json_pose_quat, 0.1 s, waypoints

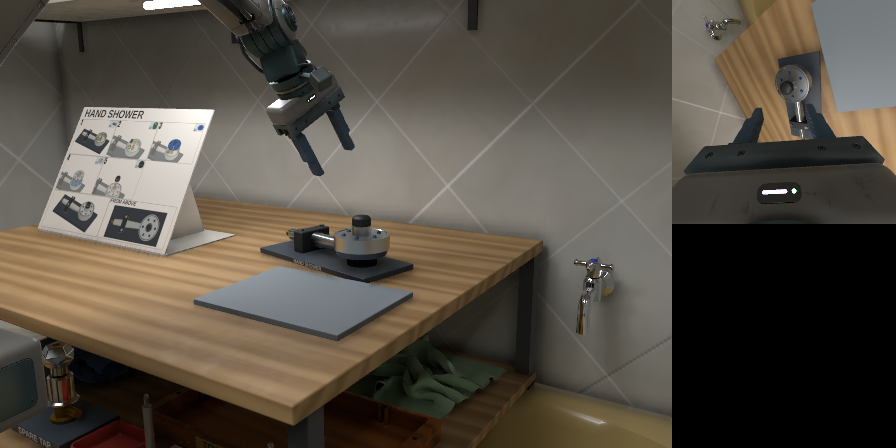R 650 -209 203, 47 -18 -86, -80 33 -50, 61. Base. Camera -239 -764 329, 83 51 -22, 52 -85 -2
{"arm": {"position": [0.650, -0.209, 0.203], "rotation": [0.150, -0.539, 0.801, -0.212], "gripper": 0.061}, "base": [0.000, 0.000, 0.000]}

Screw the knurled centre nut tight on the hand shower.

{"done": true}
